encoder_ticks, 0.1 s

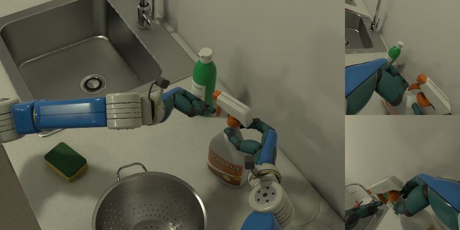R joints 56 34 -42 63 120 -31 18, 747 -9 195, -6 97 -24, 100 6 0, 23, tips 15 26 124, 21 63 126, 4 65 125. L joints 48 30 -35 99 12 -75 146, 725 56 206, 69 -64 -34, -51 -76 40, 0, tips 21 -44 80, 18 -44 123, 6 -44 74. Torso joints 675. Camera 220 -468 1059, 39 51 -77, 80 -60 0
2680,2432,1575,2762,3408,1697,2258,23,15,26,124,21,63,126,4,65,125,2596,2387,1648,3178,2185,1200,3705,0,21,-44,80,18,-44,123,6,-44,74,675

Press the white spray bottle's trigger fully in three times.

2688,2437,1560,2759,3428,1702,2250,8,17,52,116,20,44,119,4,56,122,2595,2389,1650,3180,2187,1198,3704,0,21,-44,81,17,-47,124,6,-44,75,674
